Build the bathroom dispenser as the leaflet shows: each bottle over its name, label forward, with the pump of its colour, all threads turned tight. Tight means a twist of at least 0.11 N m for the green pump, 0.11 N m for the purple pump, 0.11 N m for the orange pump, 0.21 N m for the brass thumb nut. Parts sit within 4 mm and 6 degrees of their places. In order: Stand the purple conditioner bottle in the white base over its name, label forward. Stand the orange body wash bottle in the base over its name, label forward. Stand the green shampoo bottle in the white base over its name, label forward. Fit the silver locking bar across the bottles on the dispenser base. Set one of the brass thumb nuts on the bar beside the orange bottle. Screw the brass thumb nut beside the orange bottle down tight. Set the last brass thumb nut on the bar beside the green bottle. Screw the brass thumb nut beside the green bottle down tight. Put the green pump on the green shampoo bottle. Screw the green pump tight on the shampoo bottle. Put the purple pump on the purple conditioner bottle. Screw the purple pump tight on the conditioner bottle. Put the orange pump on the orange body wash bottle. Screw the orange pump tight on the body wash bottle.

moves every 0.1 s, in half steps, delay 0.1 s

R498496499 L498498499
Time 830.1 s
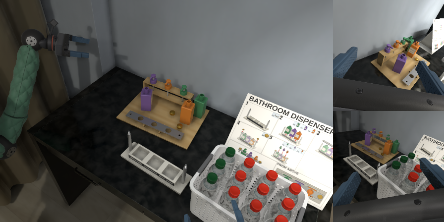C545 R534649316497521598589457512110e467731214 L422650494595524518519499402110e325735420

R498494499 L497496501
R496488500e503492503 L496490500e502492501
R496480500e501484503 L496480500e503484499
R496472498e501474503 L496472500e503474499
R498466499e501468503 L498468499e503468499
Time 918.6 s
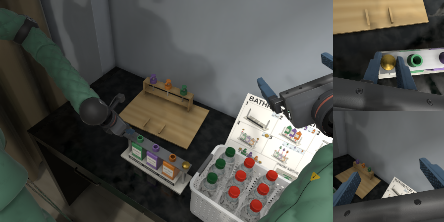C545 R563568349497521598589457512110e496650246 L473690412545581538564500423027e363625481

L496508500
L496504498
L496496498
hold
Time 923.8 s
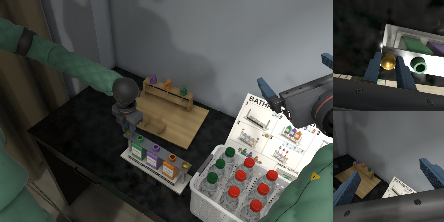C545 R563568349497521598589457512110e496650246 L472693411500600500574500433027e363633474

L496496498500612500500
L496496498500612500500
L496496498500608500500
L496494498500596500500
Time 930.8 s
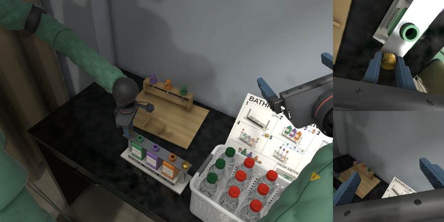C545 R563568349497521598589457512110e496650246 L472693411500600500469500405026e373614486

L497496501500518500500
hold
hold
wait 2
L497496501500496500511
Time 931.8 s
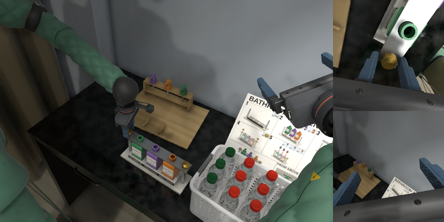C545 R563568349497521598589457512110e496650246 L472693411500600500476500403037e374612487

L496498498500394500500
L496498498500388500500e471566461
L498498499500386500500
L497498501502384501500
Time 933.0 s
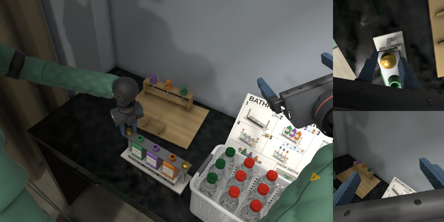C545 R563568349497521598589457512110e496650246 L472693411500600499582501557037e355650458

L497498501502386501500
L498498499502388501500
L498498499500388500500
L498498499501386498500
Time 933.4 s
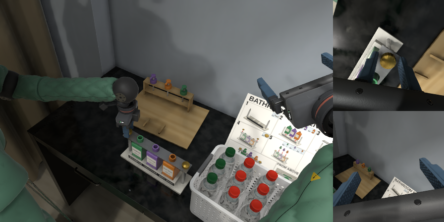C545 R563568349497521598589457512110e496650246 L472693411499600499513501599037e351662440

L498498499503386499500
L498498499502386501500
L500498500502386501500
L500498500502388501500
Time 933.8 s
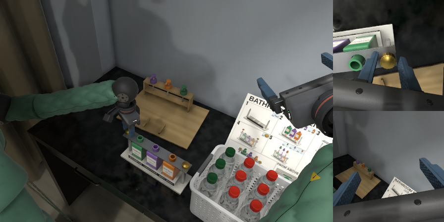C545 R563568349497521598589457512110e496650246 L472693411500600499435501576037e350672417

L499496497503390499500
L499496497503398499500
L498496499503410499462
L500496500500442500500
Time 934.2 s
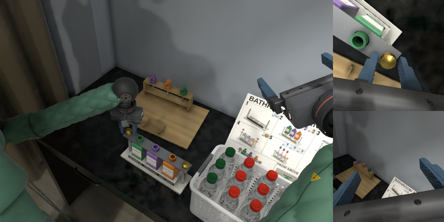C545 R563568349497521598589457512110e497650246 L472693411500600499400500510037e353678391

hold
L500496500503528499500
L500496500503570499500
L500496500501598498500e485486618
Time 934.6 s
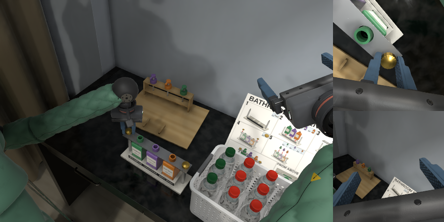C545 R563568349497521598589457512110e497650247 L472693411500600500400500507026e355678385

L498496499500610500500
L498496499500616500500
L498496499501620498500
L498496499501618498500
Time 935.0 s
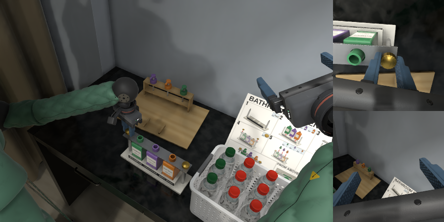C545 R563568349497521598589457512110e496650246 L472693411500600499434500575026e351674410

L498496499501620498500
L498496499500616500500
L498496499500616500500
L497496501501618498500
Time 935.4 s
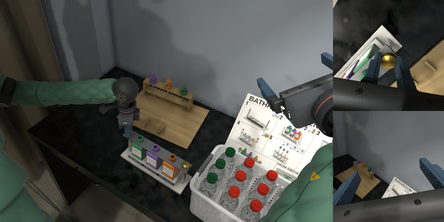C545 R563568349497521598589457512110e496650246 L472693411500600499513501599026e351665434

L497496501501620498500
L497496501503620499500
L497496501503620499500
L497496501500616500500
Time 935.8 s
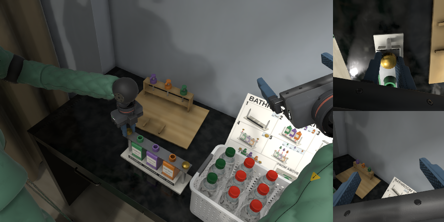C545 R563568349497521598589457512110e496650246 L472693411500600500583500555026e354653454

L499496502500618500500
L499496502501618498500
L499496502501620498500
L499496502501618498500
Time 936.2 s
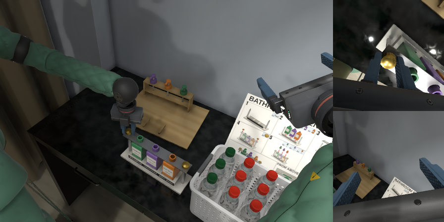C545 R563568349497521598589457512110e496650246 L472693411500600499597500475026e360639469

L499496502501620498500
L499496502501620498500
L499496502501618498500
L499496502501620498500
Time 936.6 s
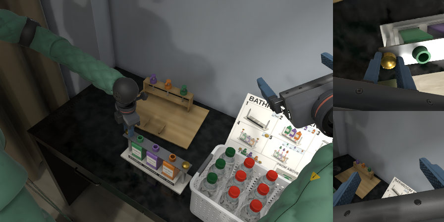C545 R563568349497521598589457512110e496650246 L472693411499600500545500411026e367626479

L500496500501616498500
L500496500501604498500e534450522
L500496500501584498500
L500496500501552498500
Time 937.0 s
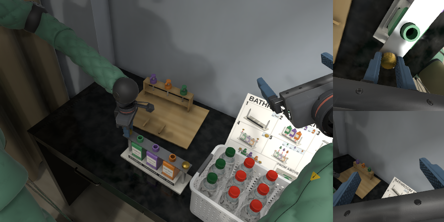C545 R563568349497521598589457512110e496650246 L472693411499600500470500405026e374613486

hold
hold
hold
L500496500501498498511
L500496500501488498500
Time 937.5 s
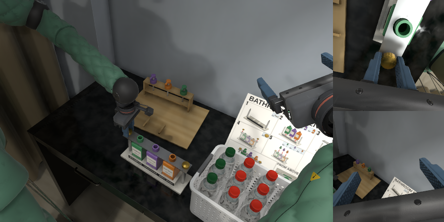C545 R563568349497521598589457512110e496650246 L472693411499600500456500410026e376610487

L500496500501460498500
L498498499501428498500
L496498498501404498500
L496498500500392500500
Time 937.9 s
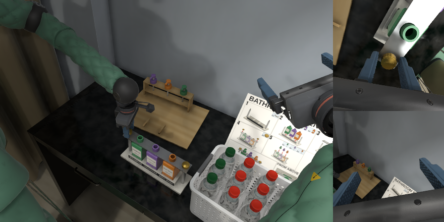C545 R563568349497521598589457512110e496650246 L472693411500600500483500402037e373614486

L496498500500388500500
L497498501501384498500
L498498499503386499500
L498500499502386501500e476566450
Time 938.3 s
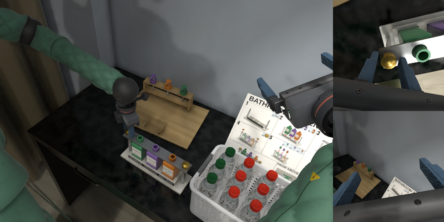C545 R563568349497521598589457512110e496650246 L472693411500600500559500419037e366626479

L498500499500388500500
L498498499501388498500
L496498498503386499500
L496498498502388501500
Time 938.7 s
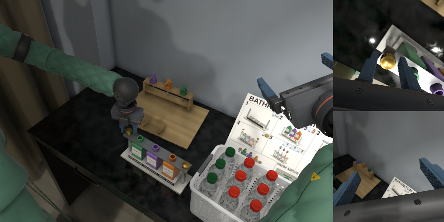C545 R563568349497521598589457512110e496650246 L472693411500600500599500489037e360640469

L498498499500386500500
L498498499501386498500
L498498499503388499500
L497498501502386501500e490562410
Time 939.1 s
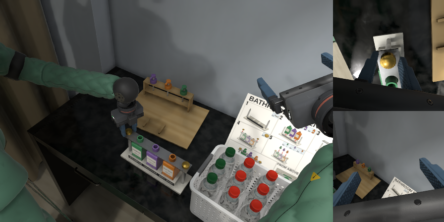C545 R563568349497521598589457512110e496650246 L472693411500600500576501565037e355652455

L498498499500388500500
L496500498500386500500
L498498499503388499500
L498498499503388499500
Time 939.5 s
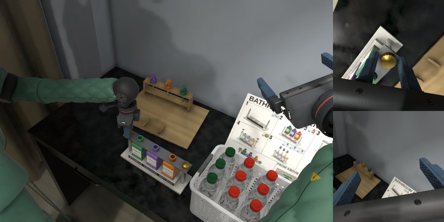C545 R563568349497521598589457512110e496650246 L472693411499600499503501600037e351665436

L498496499502388501500
L498496499500388500500
L501498498501388498500
L501498498503388499500
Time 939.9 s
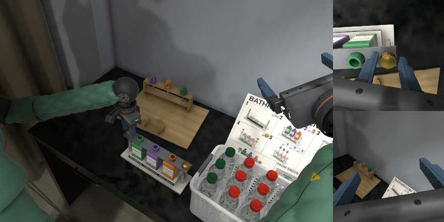C545 R563568349497521598589457512110e496650246 L472693411499600499429500570037e351674412

L500496500502398501500
L498496499502410501463e528508403
L498496499503442499500
L500496500503480499500
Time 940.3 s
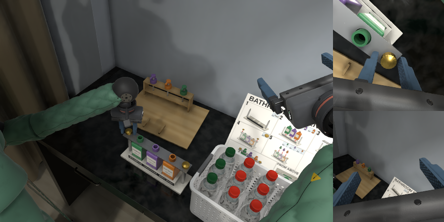C545 R563568349497521598589457512110e496650246 L472693411500600499400500502037e354678387

L499496502501530498500
L499496502501572498500
L499496502500600500500
L499496502500614500500e490476636
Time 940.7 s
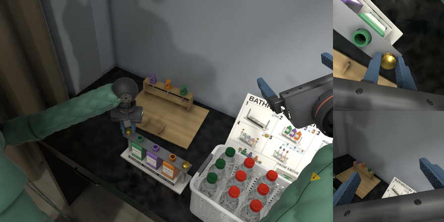C545 R563568349497521598589457512110e497650247 L472693411500600499401500516026e353677391

L499496502501620498500
L499496502503620499500
L500496500501622498500
L500496500501620498500
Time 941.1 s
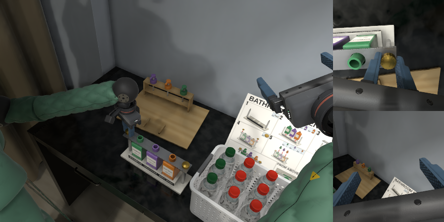C545 R563568349497521598589457512110e496650246 L472693411499600499445500584026e351672418

L500496500501620498500
L500496500501618498500
L500496500501620498500
L500496500501620498500
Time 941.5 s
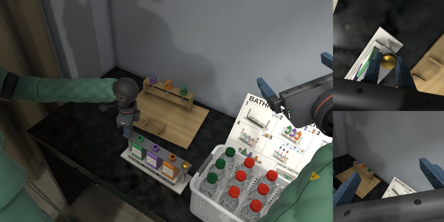C545 R563568349497521598589457512110e496650246 L472693411499600500527501596026e352661442

L500496500501620498500
L500496500501620498500
L500496500501620498500
L500496500501622498500
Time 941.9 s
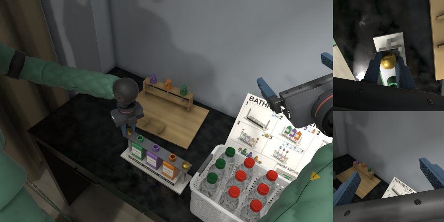C545 R563568349497521598589457512110e496650246 L472693411499600500590501543026e356648460

L500496500501624498500
L500496500501618498500
L500496500500604500500
L500496500500590500500
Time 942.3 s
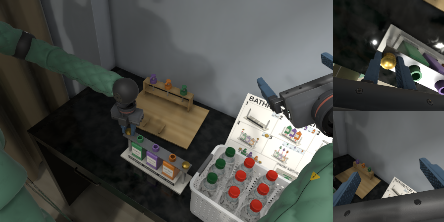C545 R563568349497521598589457512110e496650246 L472693411500600500592500460026e362634473

L500496500501568498500
L498496499501552498500
L498496499501542498500
L498496499500538500500
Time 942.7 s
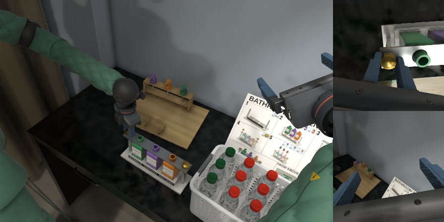C545 R563568349497521598589457512110e496650246 L472693411500600500560500420026e367626479

L498496499500536500500
L500496500500532500500
L500496500500526500500
L500496500501522498500
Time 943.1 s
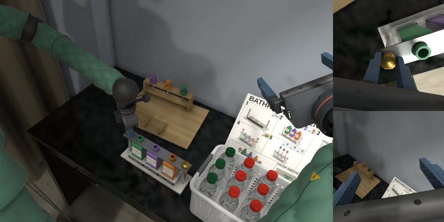C545 R563568349497521598589457512110e496650246 L472693411500600500538500408026e369622482

hold
hold
hold
L498496499500512500500
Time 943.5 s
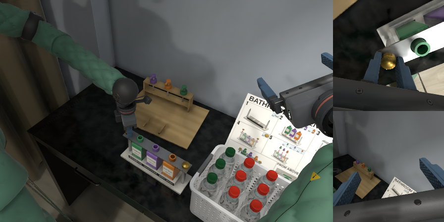C545 R563568349497521598589457512110e496650246 L472693411500600500530500404026e370620482

L498496499500522500500
L498496499500524500500
L498496499500520500500
L498496499500512500500
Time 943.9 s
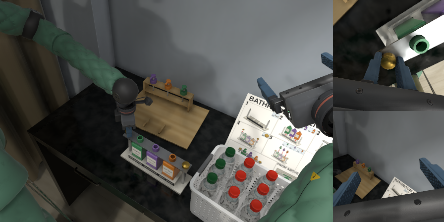C545 R563568349497521598589457512110e496650246 L472693411500600500519500402026e371618483

hold
hold
L498496499500502500514
hold
hold
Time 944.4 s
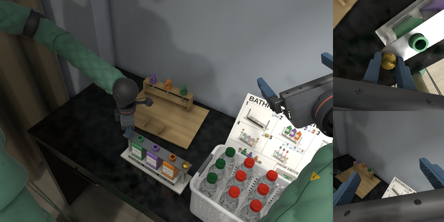C545 R563568349497521598589457512110e496650246 L472693411500600500514501401026e371618484

L497498501
L497490501e501504498
L497474501
L504456506500494496500
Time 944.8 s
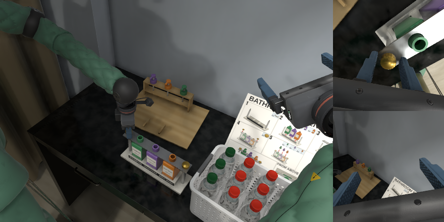C545 R563568349497521598589457512110e496650246 L472693411500600500514500401040e371618484

L515442520502482490500
L529440537505458483535
L543450550505430474500
L549462557501412463500
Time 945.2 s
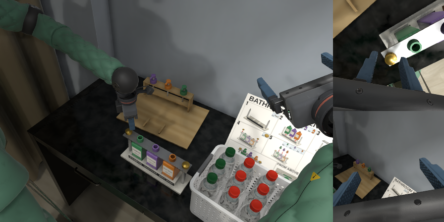C545 R563568349497521598589457512110e496650246 L476682415506600503528501404040e369616486

L551470558496404459500
L548476559492404459500
L549480557486406459500
L549484557478406460500e473568448
